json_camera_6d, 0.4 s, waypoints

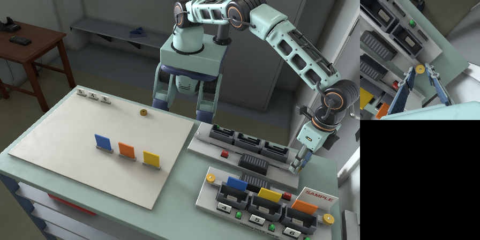R 382 142 842, -5 72 69, 81 -38 45, 34. Base. Camera 1616, 5 -72 -70
{"arm": {"position": [0.382, 0.142, 0.842], "rotation": [-0.591, -0.579, 0.562, 0.805, -0.383, 0.453], "gripper": 0.034}, "base": [0.000, 0.000, 0.000]}

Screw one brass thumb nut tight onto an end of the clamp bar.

{"arm": {"position": [0.383, 0.142, 0.842], "rotation": [-0.999, -0.024, -0.045, -0.016, -0.697, 0.717], "gripper": 0.034}, "base": [0.000, 0.000, 0.000]}
